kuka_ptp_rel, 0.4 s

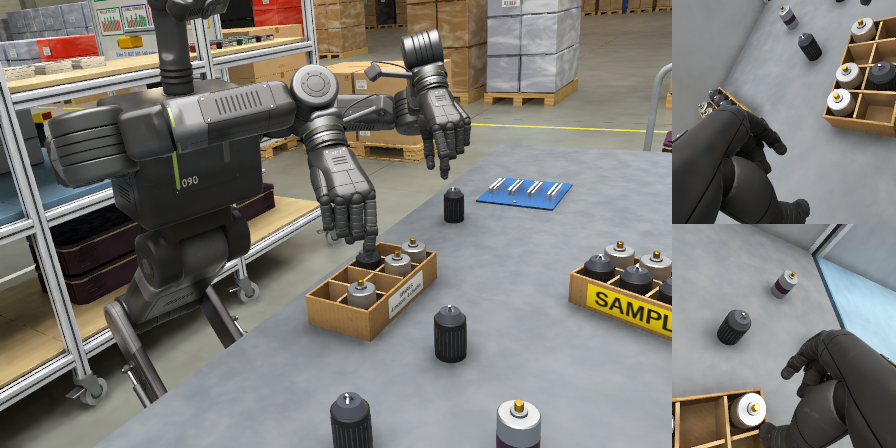R joints 110 15 -91 83 -114 94 -92, 588 -39 137, 0 0 -100, 93 -38 0, 32, tips 15 14 124, 15 79 125, 6 44 74, -10 40 66, -21 39 59. L joints 82 58 -47 109 81 -86 16, 497 250 162, 0 0 -100, -87 50 0, 33, tips 15 -14 124, 15 -79 125, 7 -43 74, -10 -40 66, -21 -39 60. Torso joints 216. Base. Camera 1137 -533 456, -72 60 -36, 66 74 -9

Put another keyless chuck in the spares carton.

R: PTP_REL {A1 -0.13, A2 0.45, A3 0.01, A4 0.08, A5 -0.02, A6 -0.29, A7 -0.24}
R: GRIP(32.3)
L: PTP_REL {A1 0.29, A2 -0.61, A3 -0.28, A4 -0.16, A5 -0.37, A6 -0.29, A7 0.32}
L: GRIP(32.7)
SET_base({forward 19.9, left -51.6, turn_left 5.74})
